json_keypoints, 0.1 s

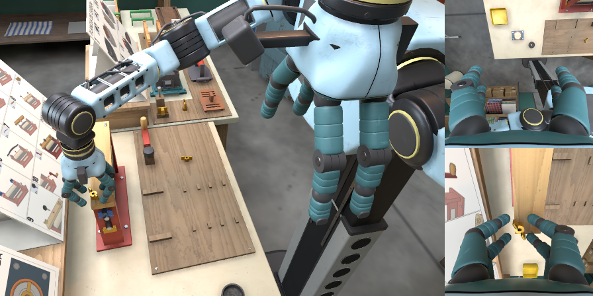R 551 -34 1014, 0 0 -100, -100 -4 0, 26, tips 19 -21 131, 19 21 131, -19 21 131, -19 -21 131. L 272 282 1418, 0 0 -100, 0 -100 0, 112, tips 19 66 131, 19 -66 131, -19 -66 131, -19 66 131. Base. Camera 418 487 1636, -21 -69 -69, -97 22 7
{"right": {"points": [550.4, -34.0, 1134.0, 573.6, -33.3, 1014.0, 527.7, -35.3, 1013.9], "thumb": [18.8, -21.0, 130.8], "index": [18.6, 21.1, 130.8], "middle": [-18.6, 21.0, 130.9], "ring": [-18.6, -21.4, 130.9]}, "left": {"points": [272.2, 282.3, 1537.9, 272.1, 216.3, 1418.0, 271.9, 348.0, 1417.8], "thumb": [18.6, 66.1, 131.0], "index": [18.6, -66.1, 131.0], "middle": [-18.6, -66.1, 131.0], "ring": [-18.6, 66.1, 131.0]}, "base": [0.0, 0.0, 0.000]}

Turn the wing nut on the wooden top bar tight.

{"right": {"points": [550.0, -34.0, 1133.5, 569.9, -22.5, 1013.6, 530.6, -46.3, 1013.5], "thumb": [18.9, -21.9, 130.8], "index": [18.6, 21.7, 131.0], "middle": [-18.6, 21.2, 130.9], "ring": [-18.6, -21.4, 130.8]}, "left": {"points": [272.1, 282.0, 1537.9, 271.9, 216.2, 1417.9, 271.8, 347.9, 1417.9]}, "base": [-0.1, 0.0, 0.000]}
